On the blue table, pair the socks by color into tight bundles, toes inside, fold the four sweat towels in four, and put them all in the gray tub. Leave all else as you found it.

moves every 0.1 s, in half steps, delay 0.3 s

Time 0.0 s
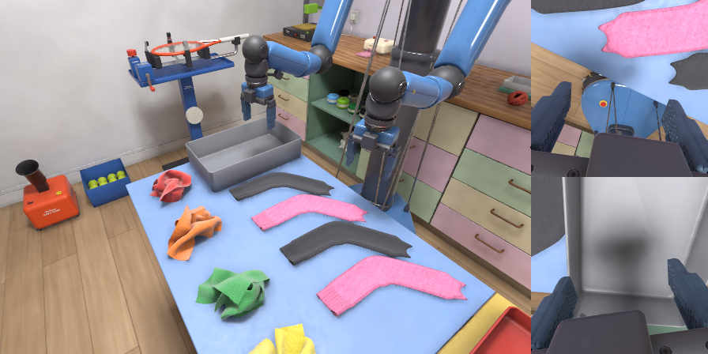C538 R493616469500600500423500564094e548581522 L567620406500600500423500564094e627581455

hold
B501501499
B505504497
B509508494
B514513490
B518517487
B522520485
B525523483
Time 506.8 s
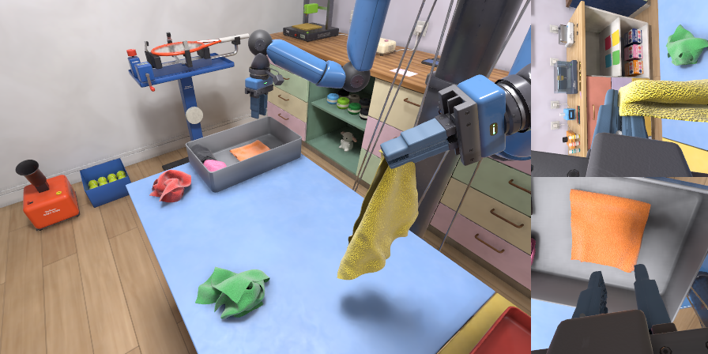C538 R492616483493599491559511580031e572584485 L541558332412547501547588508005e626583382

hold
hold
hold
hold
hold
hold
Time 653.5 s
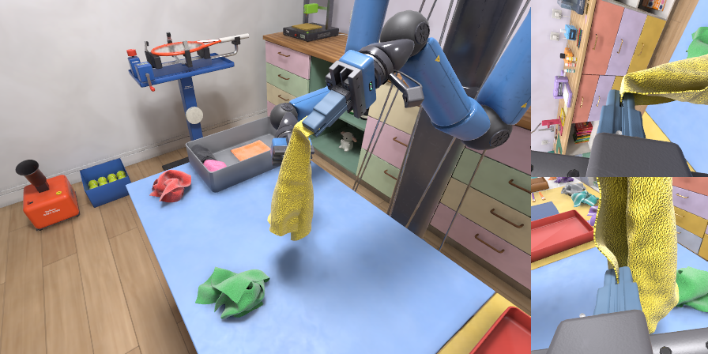C538 R517603374506526404402484490002e573584483 L518559355428547449533588534002e621583394

R487478537506512531500 L506504506500500497500
R487478537506512528500 L506502508
R487478534506512528500 L506502508
R488478533510510527500 L507504507500500497500
R488478533515510525500 L509506508
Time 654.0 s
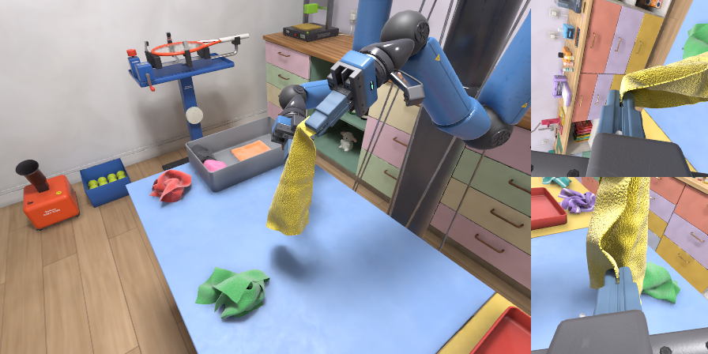C538 R513597385488531406409458498002e581584490 L519561357429548449535587534002e622583394

R488480533516508524500 L509508511
R489478531519508524500 L510510513500500497500
R489478531520508525500 L512512514
R491478533520508525500 L513514515500502497500
R489476534519510524500 L514514514501502496500
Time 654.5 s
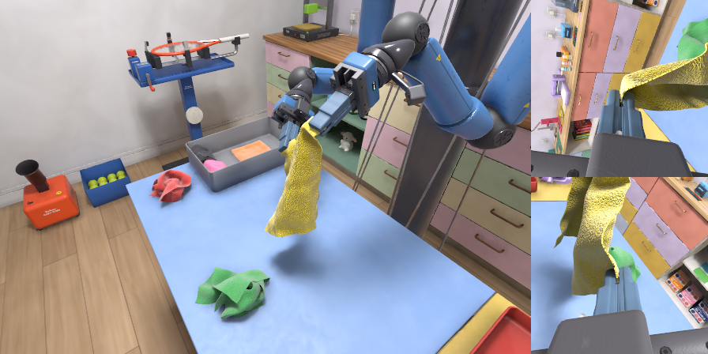C538 R509591394471540413422438497002e587583494 L522563360430550449537587534002e625583395

R489476531519510524500 L514514514
R489478531519508524500 L513514515500500497500
R491478530519506524500 L514516514501502496500
R489480528520506519500 L514516514501502496500
R489480528523506517500 L514516514501502496500
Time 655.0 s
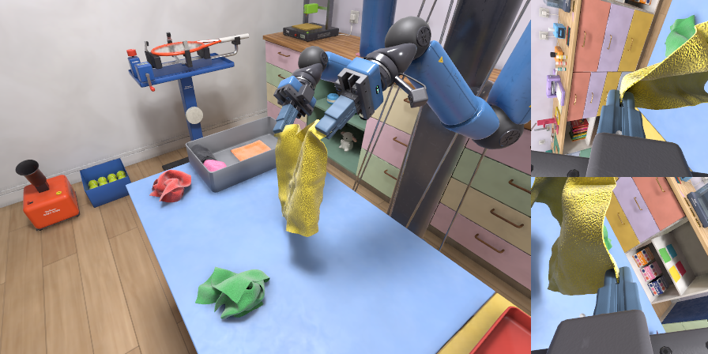C538 R507585402456546423436424491002e590582498 L525567363431552449539585534002e630584396

R488480530526504516500 L514520514501502493500
R488480530527504515500 L514522514501502493500
R489480528526506514500 L514520514501500493500
R489480526524504512500 L516518512503500494500
R491484521521502509500 L513516510501502496500
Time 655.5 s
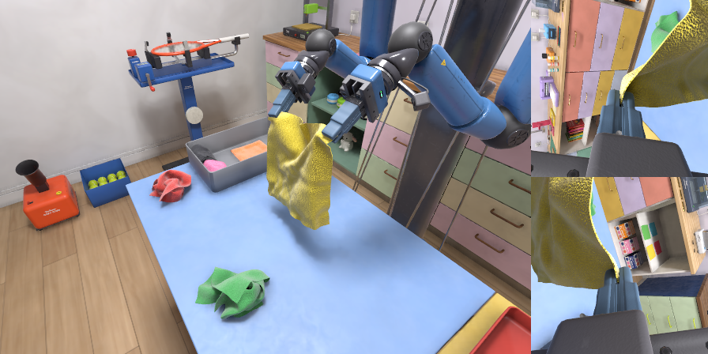C538 R504580411444554436449418475002e588582498 L529572367433556451544583534002e635584396

R493488519516504507500 L509514508501502496500
R496492510507502504500 L506508506
hold
R500500500501500501500
hold
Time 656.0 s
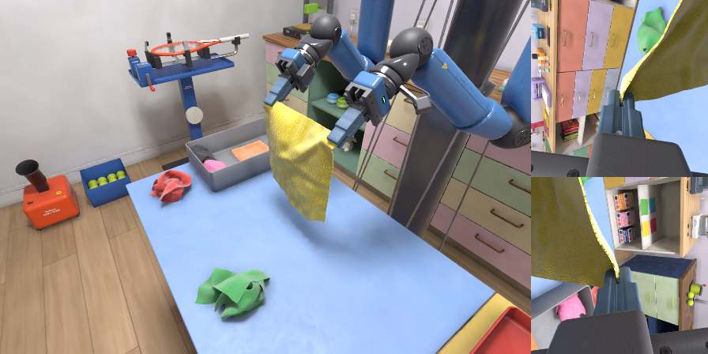C538 R501576416438558448455419463002e586583496 L532576370435559453548581535002e638584396

hold
hold
hold
hold
hold
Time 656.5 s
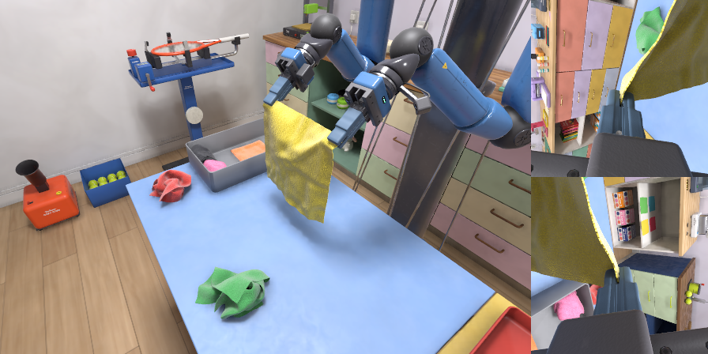C538 R501576416438558448455419463002e585583496 L532576370435559453548581535002e638584396

hold
hold
hold
hold
R509508505503500497500 L509508505500500497500
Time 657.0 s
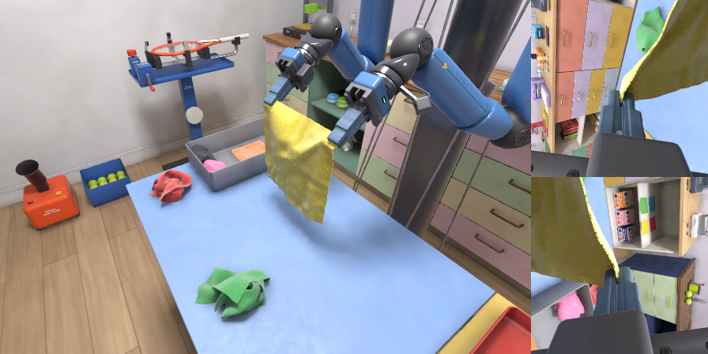C538 R501576416438558448455419463002e585583496 L532576370435559453548581535002e638584396

R519518512504498496500 L520516511501500496500
R526522516504498496500 L529522516504500496500
R530526521506500494500 L530526518506502494500
R529530519507500493500 L530530518504502493500
R524534518507500493500 L526534516505500491500
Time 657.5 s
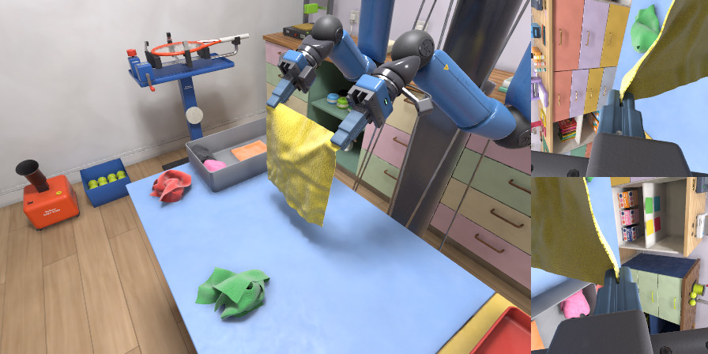C538 R506580419440562449453421460002e588582499 L537580372436562454550579537002e642584395

R522540515508500491500 L522540515507500490500
R519546512510500490500 L519548512508500489500
R513550510508500489500 L513548507508500489500
R504546504508500489500 L504546501508500489500
R491542495511500488500 L491542495510500487500
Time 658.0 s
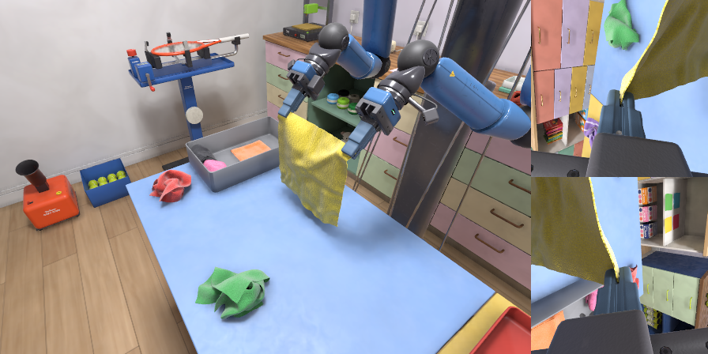C538 R512590423445569454447428455002e593580505 L543590376441569457556573540002e649583395

R478540485511498488500 L480540486510500487500
R468540478511500486500 L467540479508500486500
R463538475511500486500 L461538477510500484500
R463536475510500487500 L463534475511500486500
R464534477511500488500 L464532474510500487500
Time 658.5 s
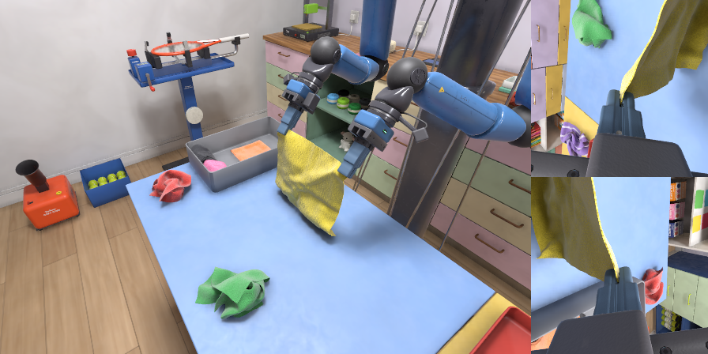C538 R508602421453579461439439449002e588582498 L539602374450579463564562546002e643584396

R466530478510500490500 L467532477508500489500
R468530478510500490500 L467532479507500490500
R468532478510500490500 L466532478507500490500
R464532477507500490500 L464532477507500490500
R463532475507500490500 L466532475507500490500
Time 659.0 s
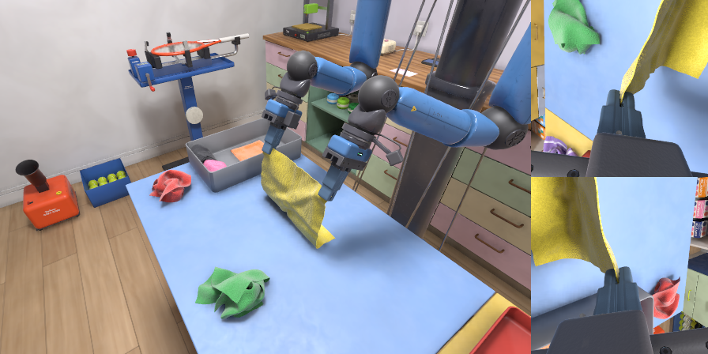C538 R498612414463587469433451444002e575584485 L529611367460587471571549551002e628584395

R464532477508500491500 L464530477507500490500
R466530478508500491500 L466528478508500491500
R468528478507500493500 L468528478508500491500
R470524479507500493500 L470526479505500491500
R473522482504500493500 L473522482504500493500
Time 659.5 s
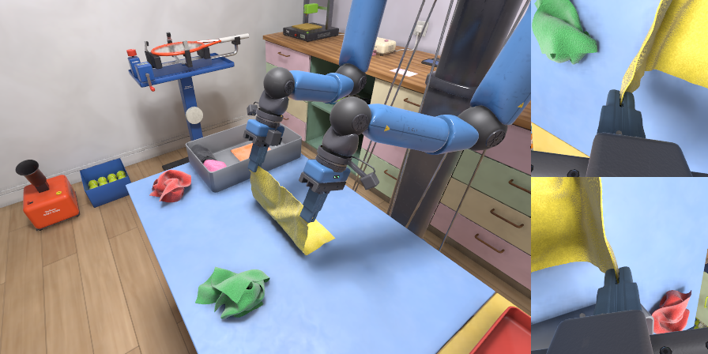C538 R488621407471592476429462440002e563583474 L519620360469592477575539554002e614581391

R477518486504500493500 L478518485504500496500
R483514489504500496500 L483514489504500496500
R491508495 L490506493
hold
hold
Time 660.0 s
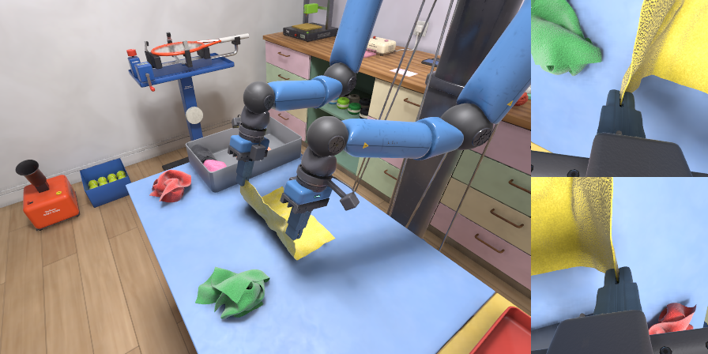C538 R481627402477595480427470438002e554580467 L512627355475595482577531556002e604578387

hold
R500498500
R500500500 L501500501
R509502505499500501500 L507504507497500503500
R517506514496500504500 L516506515494500506500
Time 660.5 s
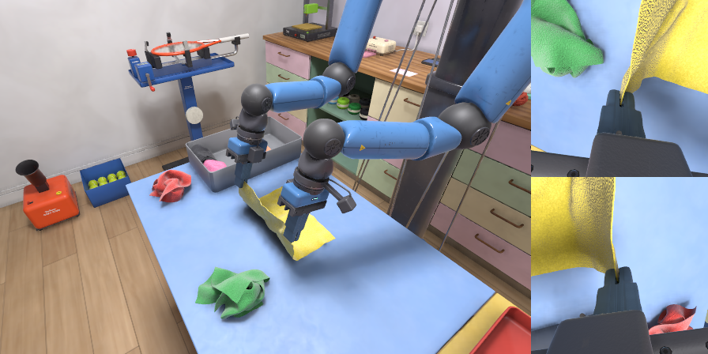C538 R481627402476595480427469439002e554580466 L512627355475595482577531556002e603578387

R523506519493502507500 L523506522495500509500
R526506525492502509500 L526508525493500510500
R529508525492500511500 L529510525493500510500
R529510525492500511500 L529512525493500510500
R527512524492500511500 L529514522492500511500
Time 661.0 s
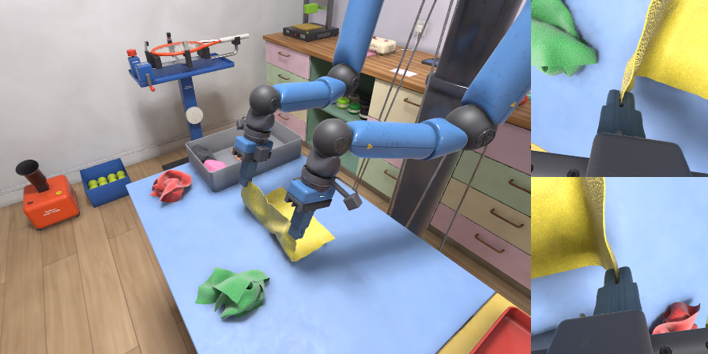C538 R485629406472593476429463441002e561582473 L516629359469592477575538554002e612581390

R527516524490500510500 L527516524492500511500
R529518522490500510500 L527518524492500511500
R530520523492500511500 L529522522492500511500
R530522523492500511500 L529524522492500511500
R529524522490500513500 L529524522492500511500
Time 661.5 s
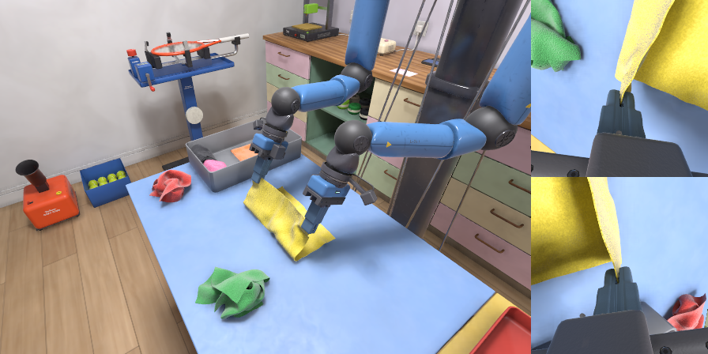C538 R494633413461586467434449445002e575584485 L525633367459586470570551550002e627584395

R527526521489500512500 L527524521492500511500
R526526519490500510500 L526526519492500511500
R524526518492500509500 L524526518493500510500
R524526515493500510500 L523526517493502510500
R523526517495500509500 L522528515495500509500
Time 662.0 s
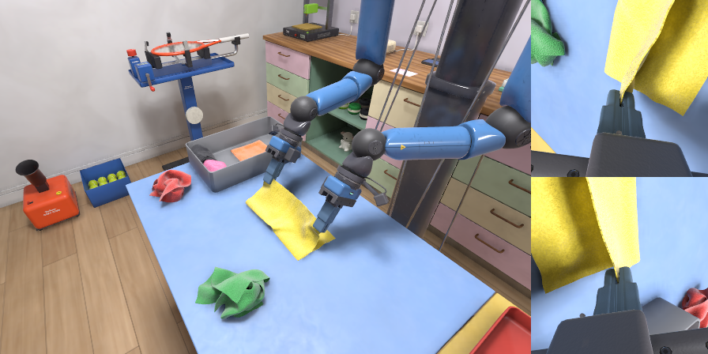C538 R501640419453579461439439449002e587583496 L532640372451579463564561546002e640584396

R522526515493500507500 L520528514495500509500
R517522511494500506500 L516522512496500507500
R514518511496500504500 L513516510497500506500
R509510505 L507510504
hold
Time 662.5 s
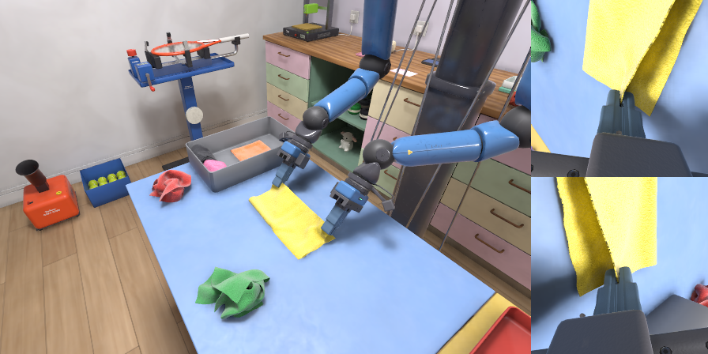C538 R507647423448573456444432453002e593581502 L537647376445573460559569543002e647583395

L500500500
hold
hold
R501502501500500503500 L501502501499500501500
R503506503499500504500 L501504501497500503500
R503506503 L503506500
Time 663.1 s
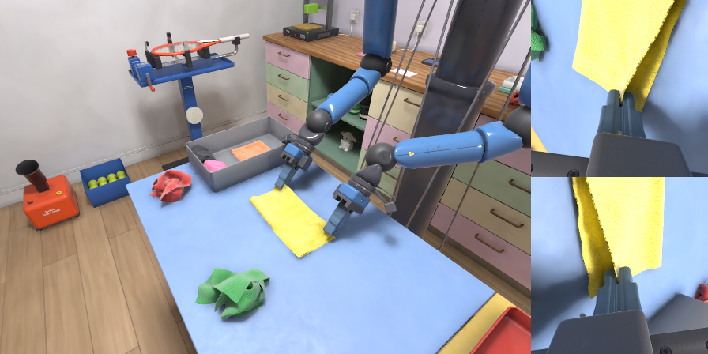C538 R508648424447572456445431454002e593581503 L538648377444572459558570542002e648583395

R501502501499500501510 L503504500499500501510
R500500500499500501505 L500502500499500501505
R500500500500500500507 L500500500500500500507
hold
hold
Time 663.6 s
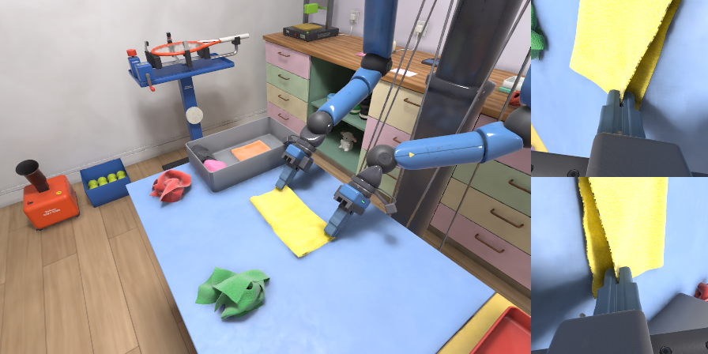C538 R508649424445571455446429455002e594580504 L539650377443570458557571541009e648583395

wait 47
R500500500500500500503 L500500500500500500503
hold
R500500500500500500506 L500498500500500500506
hold
hold
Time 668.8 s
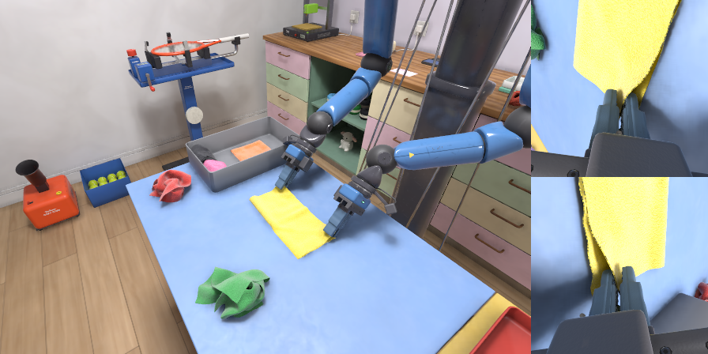C538 R508649424446571455446429455008e594580503 L539650377443571458557571541008e648583395

hold
R500498503 L503500500
R502494516 L513496498
R502490530 L525490494500500500503
R502486535499500501503 L537486488
R503482534500500500506 L538480484500500500505
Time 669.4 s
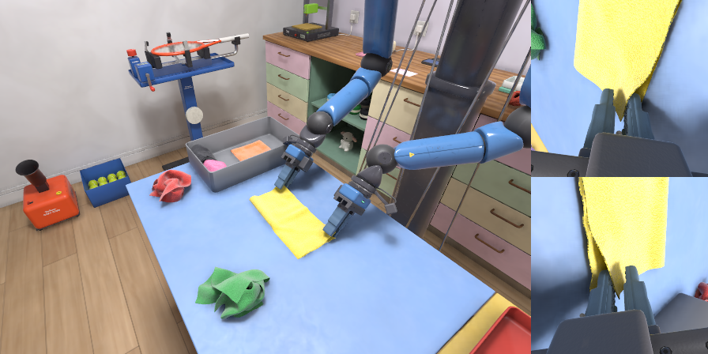C538 R508649425446571455446429454014e595580504 L539649377443571458557571541014e649583395

R502476521500502497500 L528478480501500501500
R500472503500504494509 L515476476506498500503
R497470492500508489500 L508470472510496498500
R496466487501512484504 L504466470513496498503
R497464486501514482500 L502466472514496497500
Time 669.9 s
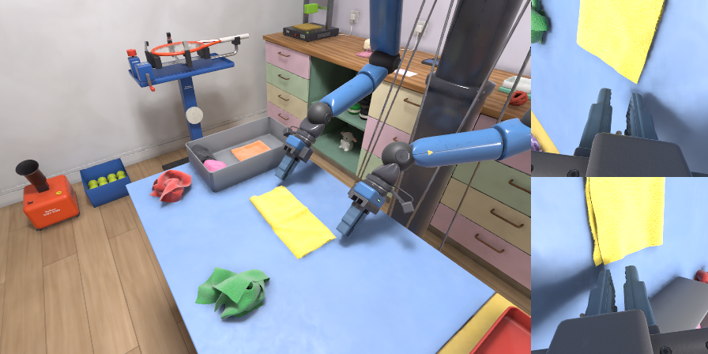C538 R509643432446572455444430455023e601578505 L548644372443572460557570543022e659581396

R498464484501514482503 L501468473514496497503
R498468487500512483500 L501472476513496498500
R498476490500510486500 L501478482510496498500
R499488496 L501486490506498500500
hold
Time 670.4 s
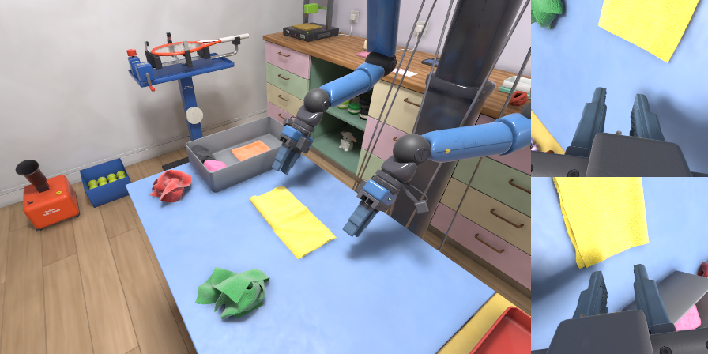C538 R508634428454580462428441463030e596580503 L549635364446578467557562554028e658581401

R500500500 L500500500
hold
R501498499501500499503
R501496496500506494500 L498496493504496501500
R500494489498514493506 L500492486507492501500
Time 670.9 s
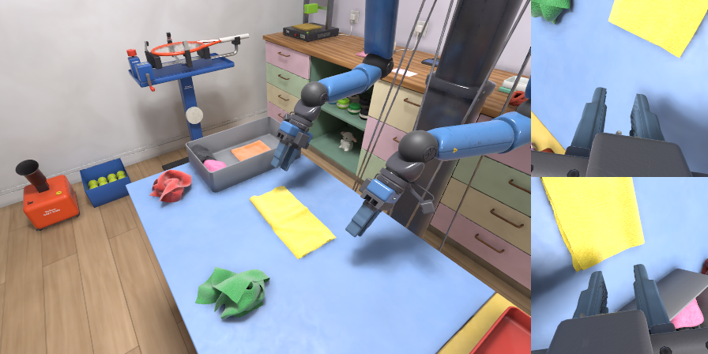C538 R508632428456582463425443465030e594581502 L549633363446578469556561556028e658581402

R501492484498518490500 L500490480510490501500
R503490483498522487506 L500488477511488503500
R502488480497524486500 L500486475513486504500
R502486477495524485503 L501484473516484504500
R504486479497526483500 L499484472516484504500
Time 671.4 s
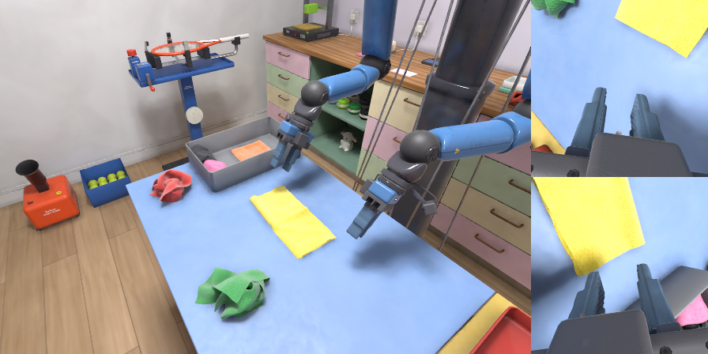C538 R509630425458585468417450476038e590582500 L549631359447580471551557564028e655582403

R502486477498528482503 L499484472516484504500
R504488476498528482500 L498484470516484504500
R504488476497528483503 L497486472516484504500
R504490476497530483500 L497488472516484504500
R504492476497528483503 L495486473516484504500
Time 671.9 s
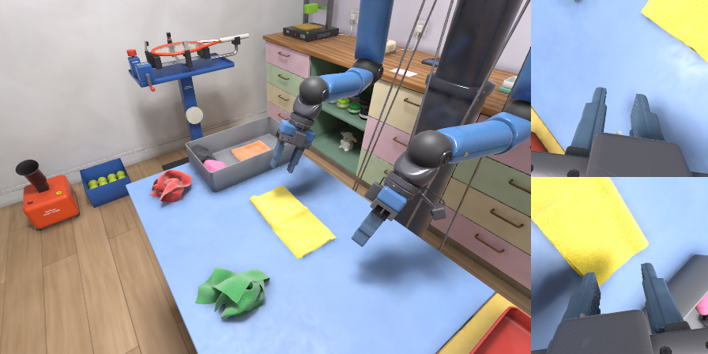C538 R509627419464590475407462498044e582584493 L549627352448582474539549578028e650583403

R504494476497528483500 L494488477516484504500
R504494476497528483503 L493492479513484504500
R505496477500526483500 L490494479513484504500
R505500477503528486500 L488494480516484504500
R505500474504530487500 L485494480516482504500
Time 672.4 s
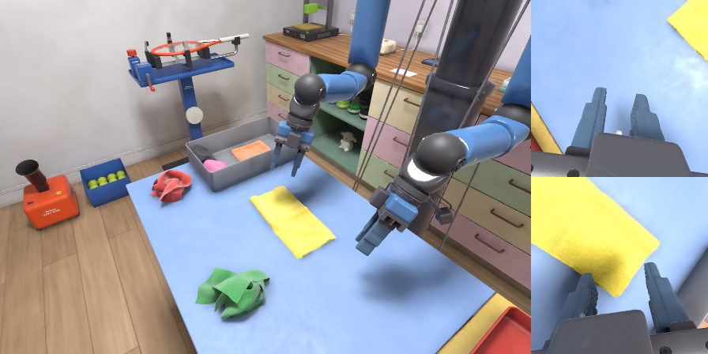C538 R510624411474595482406479528053e574584484 L547624344448583479522537590028e643584401

R507500473504530487505 L484496479516482504500
R507502473503532486500 L484496479516482504500
R508502474503532486503 L483494478514482505500
R508502474504530487500 L483496481514484505500
R507502473504530487503 L483496481517484505500
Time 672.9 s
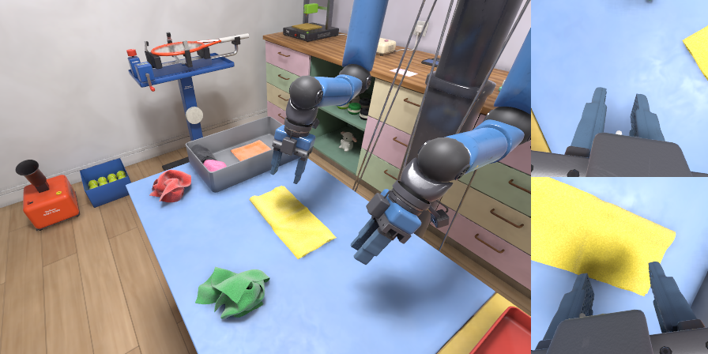C538 R512625405482598490415489551058e567583474 L543622339448584483507525597028e636584396

R507502473503530489500 L483498481516484504500
R507500476503528489503 L483496481513484504500
R507500479503526489500 L484496485513486504500
R505502480501522490503 L487498488513488504500
R504502484501518490500 L488498489509488503500
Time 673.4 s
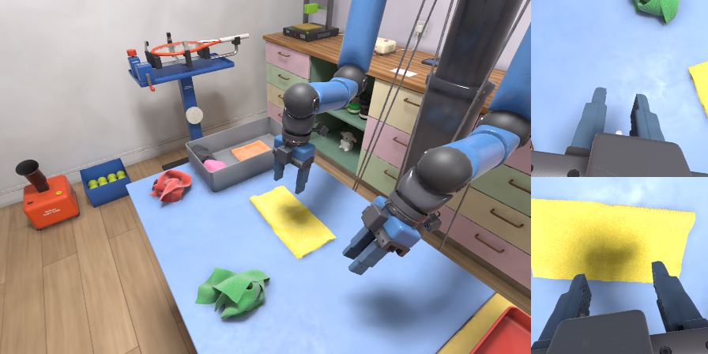C538 R514625398492600498433496574067e561581464 L538622333447584486490510599028e630584391

R504500487501516493500 L491498489507490501500
L494498494504496501500
hold
R501500501500500500500
hold
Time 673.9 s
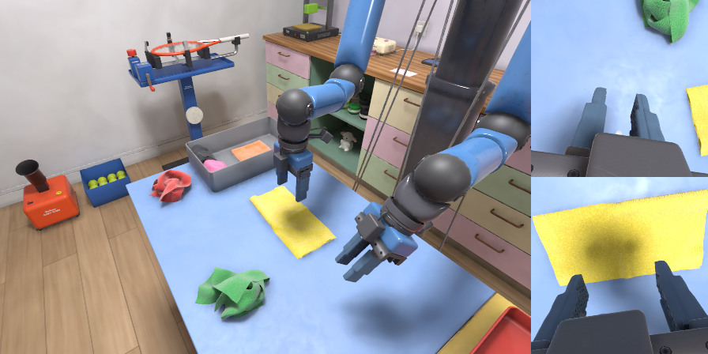C538 R515626393500600500448500585070e558579459 L535621330446583489479500598028e627583388

R500502500
R500514500
R500530500
R499542501
R497548500
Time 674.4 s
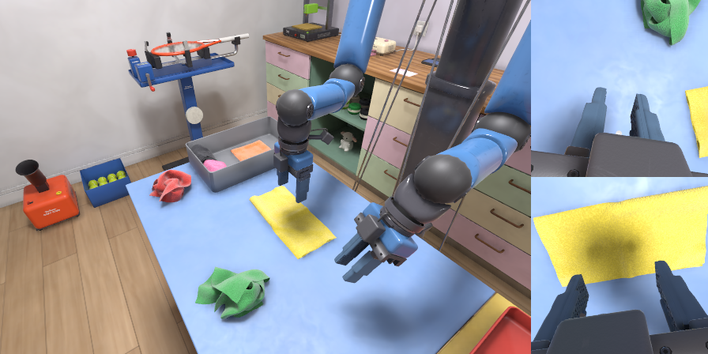C538 R515628393500600500448500585070e558579459 L535621330446583489479500598028e627583388

R497550500
R499550501
R499550501
R499548501
R497542500
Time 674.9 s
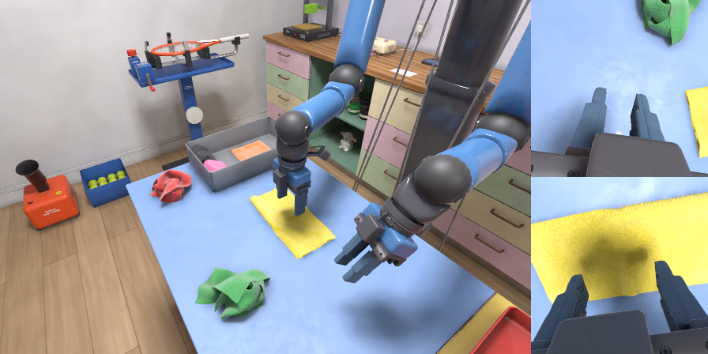C538 R515642393500600501448500585070e559579460 L535621330446583489479500598028e627583388

R497534500
R499520501
hold
hold
hold
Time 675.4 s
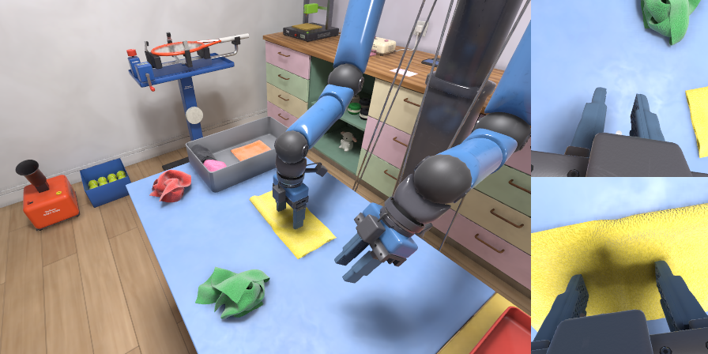C538 R514651393500600500448500585070e558578459 L535621330446583489479500598028e627583388

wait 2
R500502500
R500504500
R500504500
R500506500
R500506500
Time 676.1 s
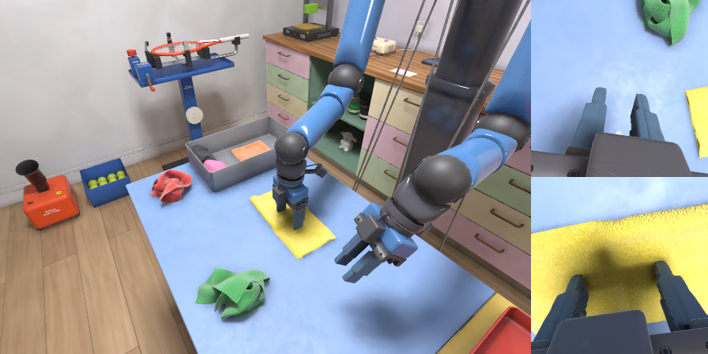C538 R514652393500600500448500585070e558578459 L535621330446583489479500598028e627583388

R500504500
hold
R501504501
hold
R500506500500500500494
hold
R501504501500500500490
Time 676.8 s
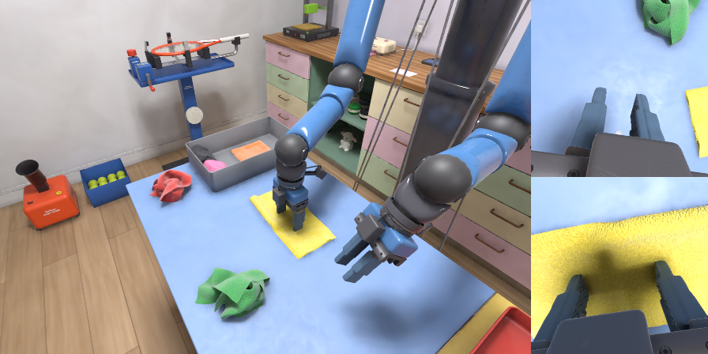C538 R514653393500600500448500585070e558578458 L535621330446583489479500598028e627583388

R501504501500500500490
R500506500500500500492
hold
R501506501500500500490
R501506501500500500493
R501506501501500499490
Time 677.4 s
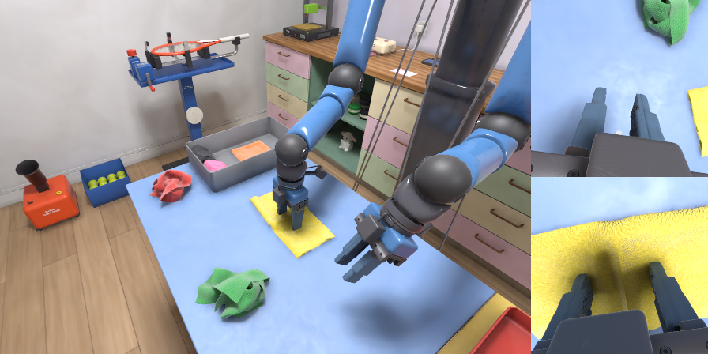C538 R514653393500600500448500585053e558578459 L535621330446583489479500598028e627583388

hold
R500506500500500500494
hold
R500504503500500500494
hold
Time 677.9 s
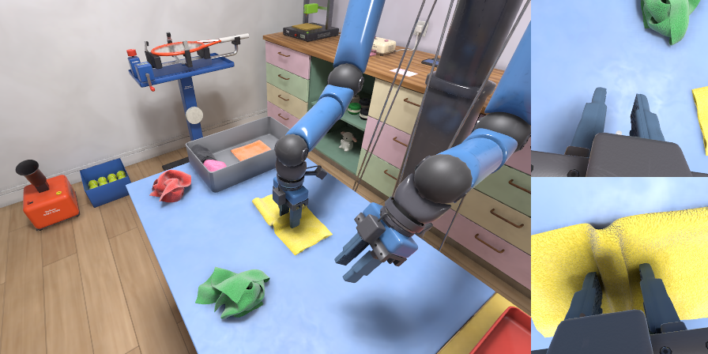C538 R514653393500600500448500585035e557578458 L535621330446583489479500598028e627583388

R501506501500500500494
hold
R501506501500500500494
hold
R501506501501500499494
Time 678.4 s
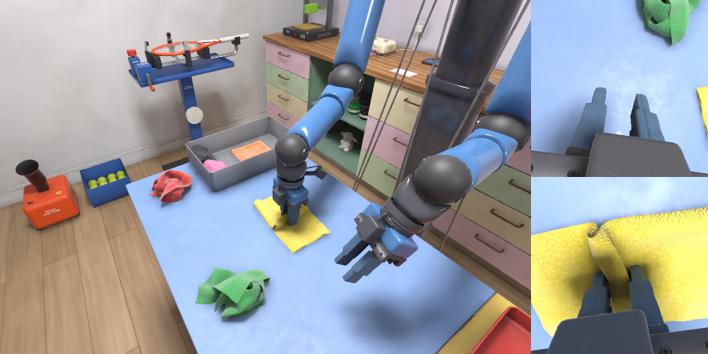C538 R514653393500600500448500585023e558578459 L535621330446583489479500598028e627583388

hold
R500508503500500500496
hold
R500506503500500500495 L500500500
R500506503501500499495
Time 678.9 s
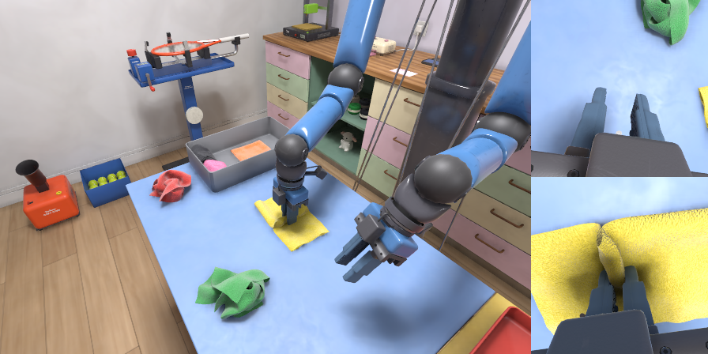C538 R514653393500600500448500585010e558578458 L535621330446583489479500598028e627583388

hold
R500508503
R500508503500500500500
R500508503500500500490
hold
hold
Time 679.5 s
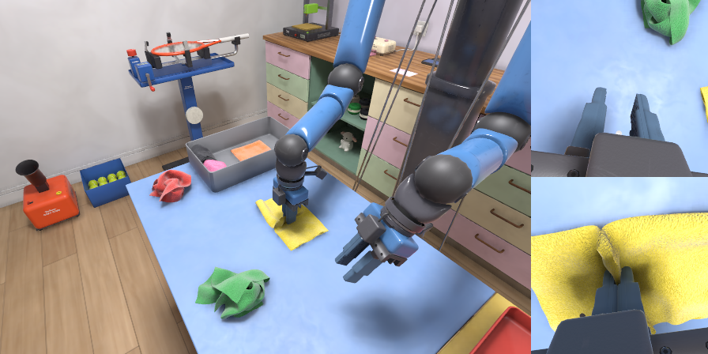C538 R514653393500600500448500585004e557578458 L535621330446583489479500598028e627583388

R499494501
R500484503
R501474501
R501468501
R501462501
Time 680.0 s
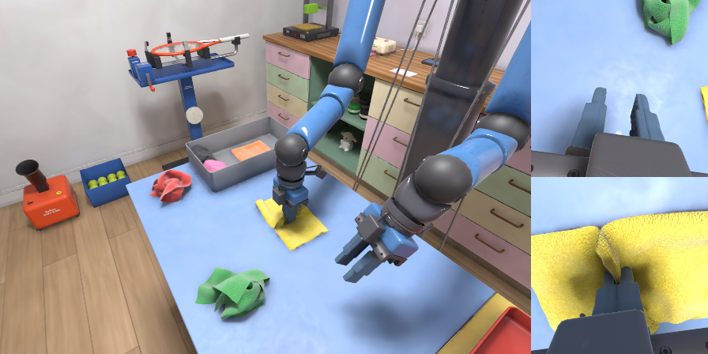C538 R514651393500600500448500585003e558578459 L535621330446583489479500598028e627583388

R500460500
R500458500
R500456500
R500456500
R499454501500502500500
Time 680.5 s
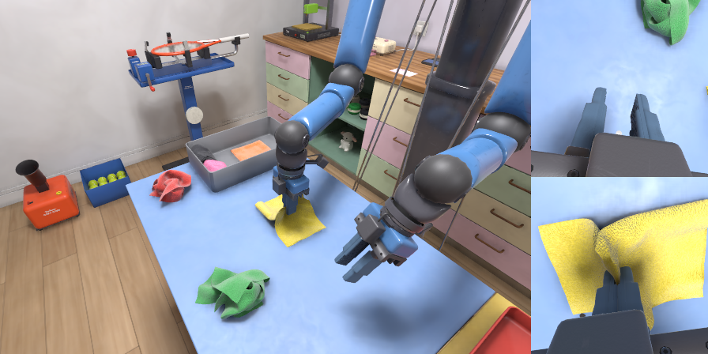C538 R514642393500600500448500585003e559579460 L535621330446583489479500598028e627583388

R499448504497506500500
R497444509494508500500
R496442513493510502500
R495444514492512500500
R493452513492512500500
